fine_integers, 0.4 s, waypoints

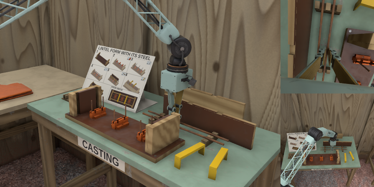R 720 -598 889, 0 0 -100, -100 0 0, 9. Base. Camera -268 -1282 1462, 70 63 -35, 67 -74 2
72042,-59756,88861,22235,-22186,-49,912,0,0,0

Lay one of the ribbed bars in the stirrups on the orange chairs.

72044,-59759,90458,22237,-22185,-22,0,13,0,0
